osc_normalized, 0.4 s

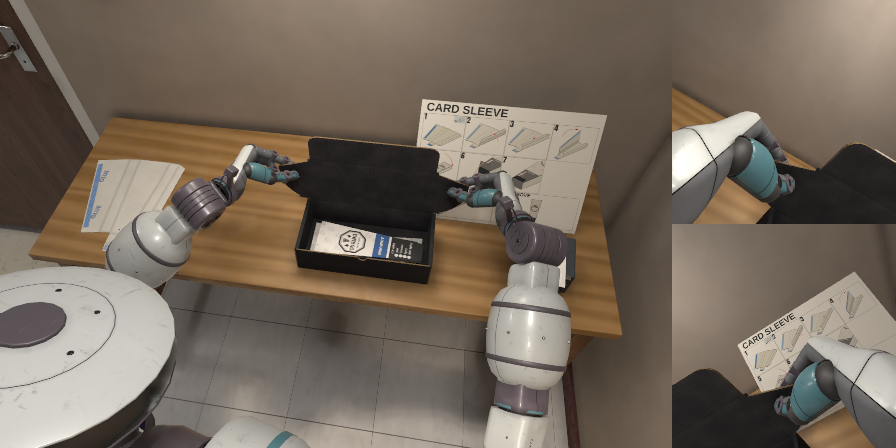R 858 -273 190, 19 87 -46, 98 -22 -1, 0, tips 21 45 153, 25 66 155, 8 55 93. L 764 106 195, 56 -68 -48, -77 -64 0, 0, tips 22 -41 154, 25 -70 155, 9 -54 92. Base. Camera 73 -336 1082, 53 25 -81, 39 -92 -3

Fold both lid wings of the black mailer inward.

[-0.090, 0.020, 0.001, 0.002, -0.002, -0.419, 1.00, 0.012, 0.103, -0.047, 0.022, -0.105, -0.052, 0.006, -0.004, -0.033, -0.076, -0.044, 0.004, -0.009, -0.001, 0.442, 0.99, -0.003, -0.018, -0.005, -0.006, 0.005, -0.003, 0.000, 0.000, 0.000, 0.000, 0.000, 0.000]
